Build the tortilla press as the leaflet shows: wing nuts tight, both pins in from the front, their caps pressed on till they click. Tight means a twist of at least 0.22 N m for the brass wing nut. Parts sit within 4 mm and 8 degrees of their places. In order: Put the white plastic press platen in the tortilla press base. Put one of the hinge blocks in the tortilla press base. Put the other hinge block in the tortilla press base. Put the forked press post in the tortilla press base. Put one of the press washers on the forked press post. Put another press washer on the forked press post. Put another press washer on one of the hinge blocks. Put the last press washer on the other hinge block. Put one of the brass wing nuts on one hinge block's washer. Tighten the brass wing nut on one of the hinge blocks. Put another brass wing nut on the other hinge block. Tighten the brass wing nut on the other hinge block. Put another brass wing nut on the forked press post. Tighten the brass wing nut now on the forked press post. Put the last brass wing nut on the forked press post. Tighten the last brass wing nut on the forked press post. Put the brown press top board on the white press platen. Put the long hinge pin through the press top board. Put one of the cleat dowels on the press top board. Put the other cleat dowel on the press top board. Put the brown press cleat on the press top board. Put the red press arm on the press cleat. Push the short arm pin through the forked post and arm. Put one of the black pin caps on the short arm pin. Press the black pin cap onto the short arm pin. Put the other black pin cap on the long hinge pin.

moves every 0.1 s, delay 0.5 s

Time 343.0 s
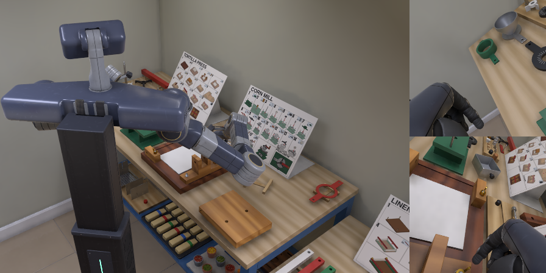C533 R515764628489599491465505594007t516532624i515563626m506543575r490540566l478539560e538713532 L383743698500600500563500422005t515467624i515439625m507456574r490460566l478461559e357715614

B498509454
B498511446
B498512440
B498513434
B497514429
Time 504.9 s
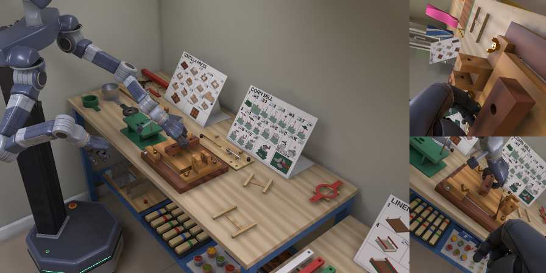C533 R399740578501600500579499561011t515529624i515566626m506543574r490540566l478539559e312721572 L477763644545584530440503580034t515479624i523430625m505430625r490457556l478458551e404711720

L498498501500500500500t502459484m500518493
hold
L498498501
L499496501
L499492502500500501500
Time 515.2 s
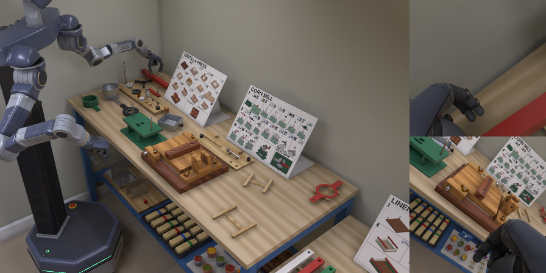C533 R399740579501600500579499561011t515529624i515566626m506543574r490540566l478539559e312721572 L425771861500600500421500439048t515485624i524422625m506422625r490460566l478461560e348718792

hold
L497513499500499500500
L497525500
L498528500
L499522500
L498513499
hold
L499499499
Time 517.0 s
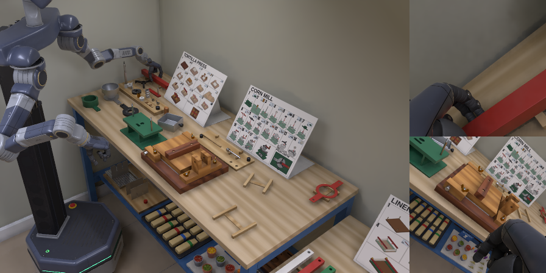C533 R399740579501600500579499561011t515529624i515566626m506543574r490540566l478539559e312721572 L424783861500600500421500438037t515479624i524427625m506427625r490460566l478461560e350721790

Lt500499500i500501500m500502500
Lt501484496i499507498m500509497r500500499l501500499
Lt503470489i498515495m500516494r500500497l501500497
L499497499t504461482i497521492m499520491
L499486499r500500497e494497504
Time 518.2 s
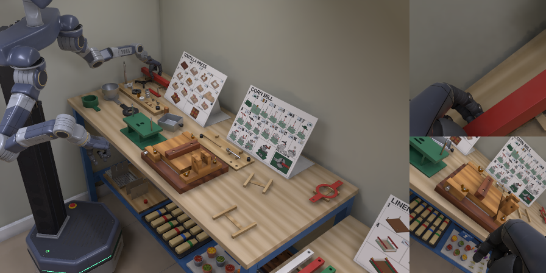C533 R399740579501600500579500561011t515529624i515566626m506543574r490540566l478539559e312721572 L424775860500600500421500438024t515472624i523433625m507433625r490460562l479461556e346720791

L503476461
L503479460i498521492r499499499l500499499e495505495
L503482459e496505496
L503484457e499506494
L503486456r500499499l500499499e502507493
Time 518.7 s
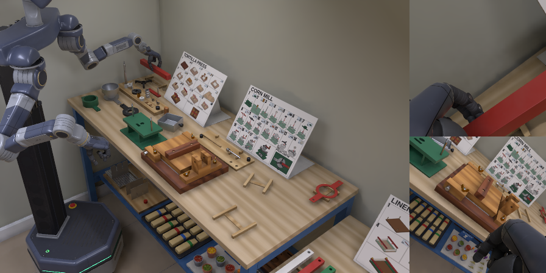C533 R399740579501600500579499561011t515529624i515566626m506543574r490540566l478539559e312721572 L426757844500600500421500438024t516472624i523433625m508433625r490459558l479460553e340724788

L504487456e504506494
L504489456e506506495
L503489456e507505495
L503491456e509504495
L504492456e511504495
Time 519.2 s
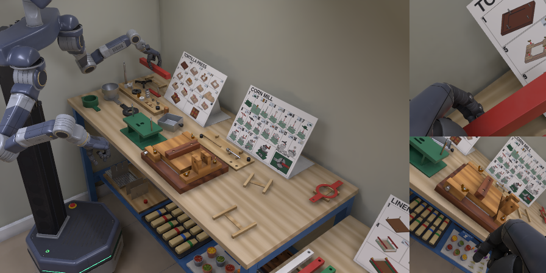C533 R399740579501600500579499561011t515529624i515566626m506543574r490540566l478539559e312721572 L428747822500600500421501438024t516472624i525434625m508433625r490458557l478459552e338727785

L504494456e512503496
L503494456
L503495456
L503496455
L503497456e519500496
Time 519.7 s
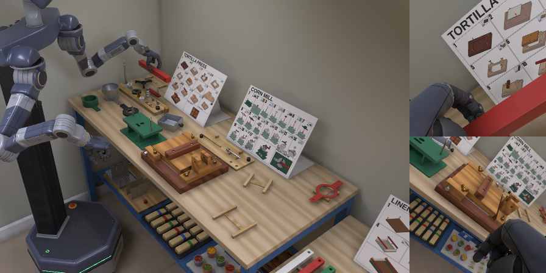C533 R399740579501600500579499561011t515529624i515566626m506543574r490540566l478539559e312721572 L430742798500600500421500438024t516472624i525434625m508433625r490458556l478458551e342731781

L503499456e521499497
L503499456
L503500456500501500500
L504502456
L503504457e525498489
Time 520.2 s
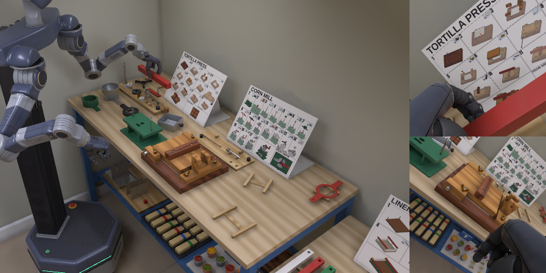C533 R399740579501600500579499561011t515529624i515566626m506543574r490540566l478539559e312721572 L432740774500600500421500438024t516472624i525434625m508433625r490458556l478458551e350732778

L502505463
L502505472
L500504485t506461482r500499500
L499501496
hold
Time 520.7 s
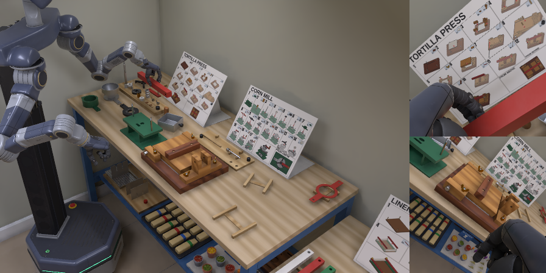C533 R399740579501600500579499561011t515529624i515566626m506543574r490540566l478539559e312721572 L435740749500600500421500439024t516472624i525434625m508433625r490458556l478458551e363732773

hold
hold
hold
hold
L499499501
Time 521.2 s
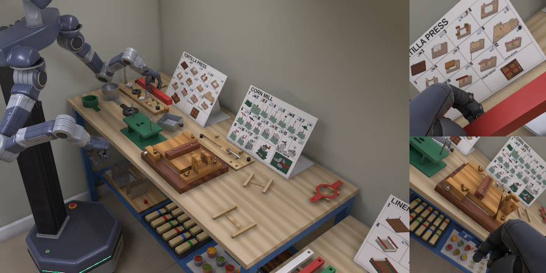C533 R399740578501600500579499561011t515529624i515566626m506543574r490540566l478539559e312721572 L435743739500600500421500439024t516472624i525434625m508434625r490457556l478458551e367733770

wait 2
B501498500
B504493500
B509485500
B515476500
B520468500
B523461500
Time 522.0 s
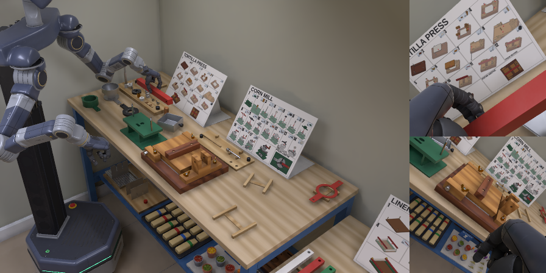C533 R399740578501600500579499561011t515529624i515566626m506543574r490540566l478539559e312721572 L436743739500600500421500439024t516472624i525434625m508434625r490457556l478458551e367733770

B526455500
B530450501
B532447501
B534444500
B535442500
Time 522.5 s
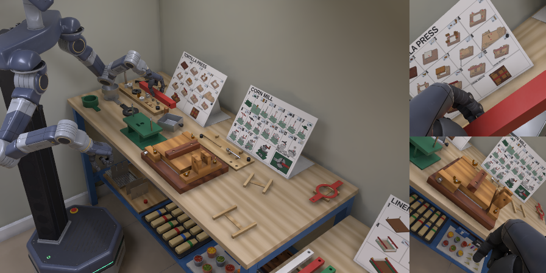C533 R406740564501600500579500561011t515529624i515566626m506543574r490540566l478539559e319721557 L443743724500600500421500439024t516472624i525434625m508434625r490457556l478458551e374733755

B535441500
B535442500
B534444500
B532447501
B529451501
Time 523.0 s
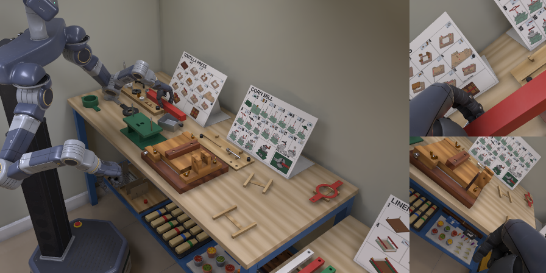C533 R421740532501600500579499561011t515529624i515566626m506543574r490540566l478539559e334721525 L457743693500600500421500439024t516472624i525434625m508434625r490457556l478458551e388733724

B526457500
B522463500
B518470500
B514477500
B509485500
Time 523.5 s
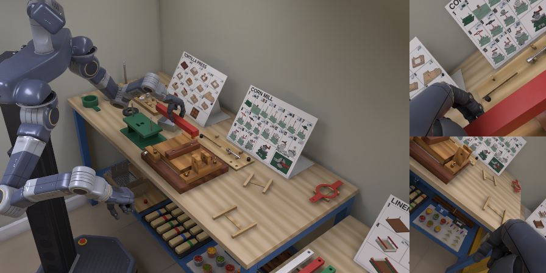C533 R435740500501600500579499562011t515529624i515566626m506543574r490540566l478539559e348721494 L471742661500600500421500439024t517472624i525434625m508434625r490457556l478458551e402733692

B504493500
hold
hold
hold
hold
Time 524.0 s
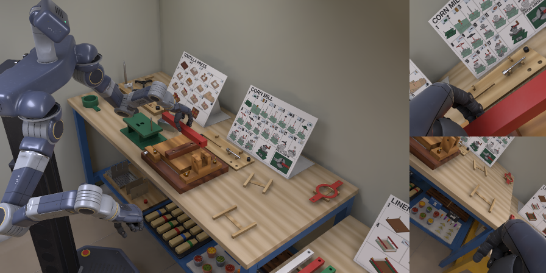C533 R443740484500600501579499562011t515529624i515566626m506543574r490540566l478539559e355721478 L479742645500600500421500439024t517472624i525434625m508434625r490457556l478458551e409733676

hold
hold
hold
hold
L496505499
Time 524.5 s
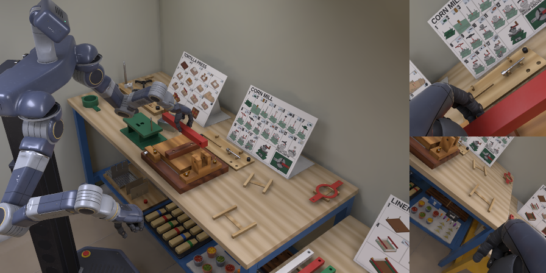C533 R442740484501600500579499562011t515529624i515566626m506543574r490540566l478539559e355721477 L478743645500600500421500439024t517472624i525434625m508434625r490457556l478458551e410733676

L495511496500501500500
L496513496
L497512498
L498507500
hold
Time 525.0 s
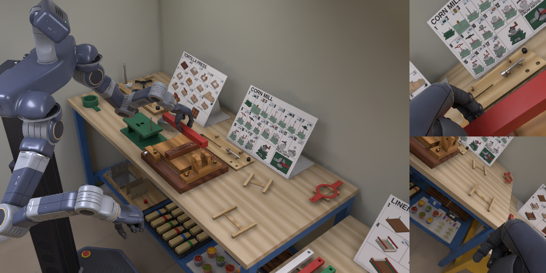C533 R443740484501600500579499562011t515529624i515566626m506543574r490540566l478539559e355721477 L478744645500600500421500439024t517472624i525434625m508434625r490457556l478458551e409733675

hold
hold
L500500501496500504500
L501501502493500509500
L502501502491499512500
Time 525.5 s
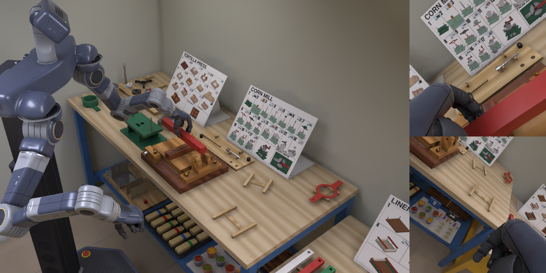C533 R443740484501600500579499562011t515529624i515566626m506543574r490540566l478539559e356721477 L477749643500600500420500439024t517472624i525434625m508434625r490457556l478458551e405736674

L503501501490499514500
L502501501491500512500
L501501501493500508500i497520493m497521490
L500503501496499504500
L499506501
L498507501500500500500m499520491
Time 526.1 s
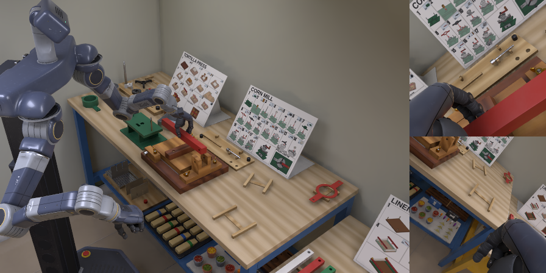C533 R443740484501600500579499562011t515529624i515566626m506543574r490540566l478539559e356721477 L478749643486598489422483439024t517472624i525434625m508434625r490457556l478458551e411733674

L499506501e498500502
L501503501
L502501503
L502500503
hold
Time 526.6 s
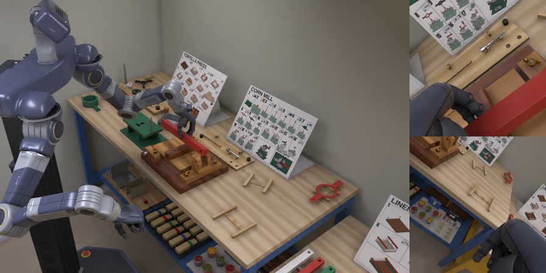C533 R443740484501600500579499562011t515529624i515566626m506543574r490540566l478539559e355721477 L478752643475595481425469441024t517472624i525434625m506434625r490457556l478458551e412733673

L499499500503500497500
L497499499506500493500
L496499498506500492500
L496500498506500492500
L496502498507500491500
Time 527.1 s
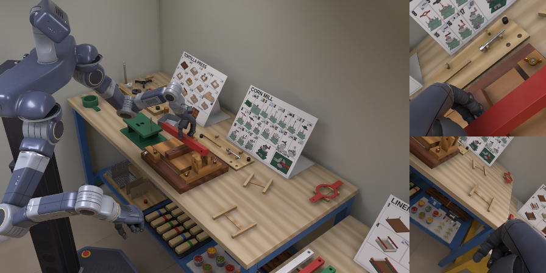C533 R443740484501600500579499562011t515529624i515566626m506543574r490540566l478539559e356721477 L479754644475595481425469441024t517472624i525434625m506434625r490457556l478458551e412733674

L496503498508500490500
L495504498507500491500
L496506498505500494500
L497509499503500497500
L498511500t503461482m499519491
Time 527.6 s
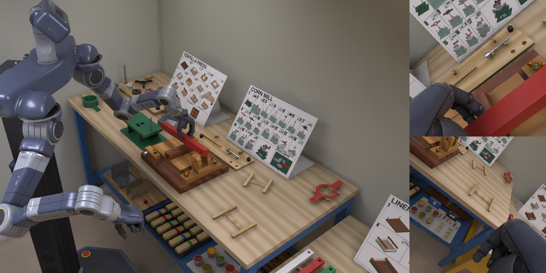C533 R443740484501600500579499562011t515529624i515566626m506543574r490540566l478539559e355721477 L478754643488599491422485439024t517472624i525434625m506434625r490457556l478458551e406736673

L498511500e494501499
L499509500e496500500
L499505501e498501500
Le500501500
hold
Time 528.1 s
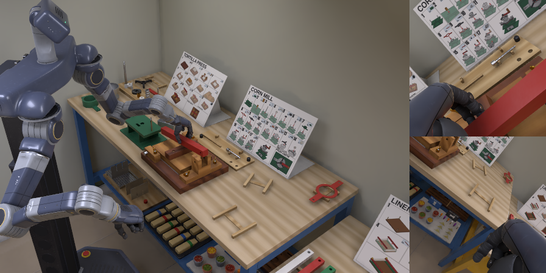C533 R443740484501600500579499562011t515529624i515566626m506543574r490540566l478539559e356721477 L478757643500600500421500438024t517472624i525434625m506434626r490457556l478458551e400739670

hold
L499498501501500501500
L499495501502501502500
L500491501505501504500t502461482
L500488500507502505500
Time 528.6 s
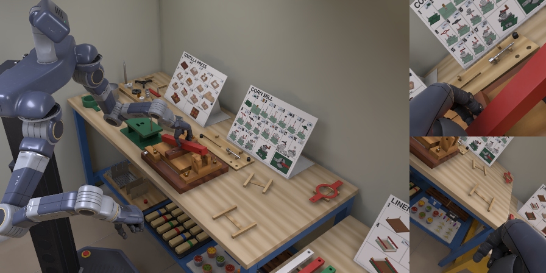C533 R443740484501600500579499562011t515529624i515566626m506543574r490540566l478539559e356721477 L477761643500600500421500438023t517472624i525434625m504434625r490457556l478458551e398740670

L500487499508502506500
L499488499508502506500
L499489498507502506500
L500489498506502505500
L500491498505502503500
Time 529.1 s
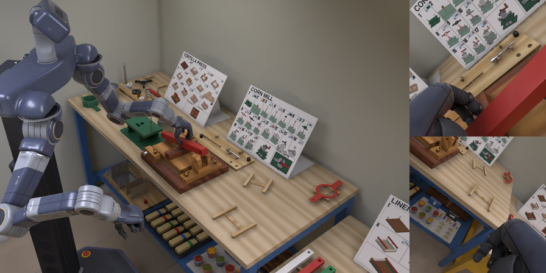C533 R443740484501600500579499562011t515529624i515566626m506543574r490540566l478539559e356721477 L477758643495600507420500440023t517472624i525434625m504434625r490457556l478458551e404737671

L500495499504501502500
Lt501461482i496521492
hold
hold
L498502501499500500500
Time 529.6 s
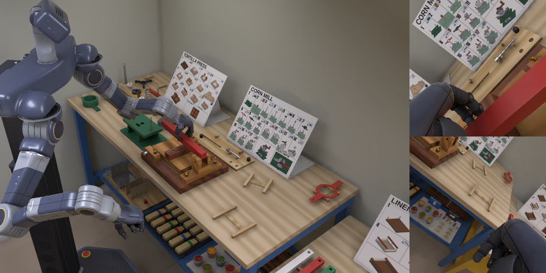C533 R443740484501600500579499562011t515529624i515566626m506543574r490540566l478539559e355721477 L477752642486597520418500442023t516472624i525434625m504434625r490457556l478458551e415732671

L498505501498501499500
L498509502497501498500
L497511503497500497500e486505503
L497512503497500497500
L498512502497501497500
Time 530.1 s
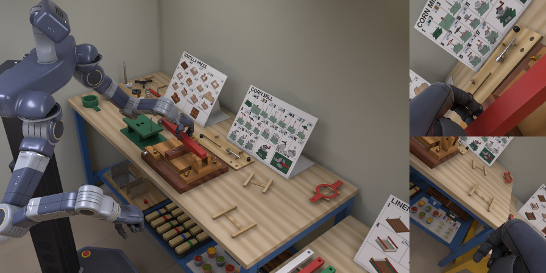C533 R443740484501600500579499562011t515529624i515566626m506543574r490540566l478539559e355721477 L478752642485597521418500442023t516472624i525434625m504434625r490457556l478458551e416732671

L498510501497501497500
L498507501498500498500
L498504501499500499500
hold
L499499500t500462482m502519491
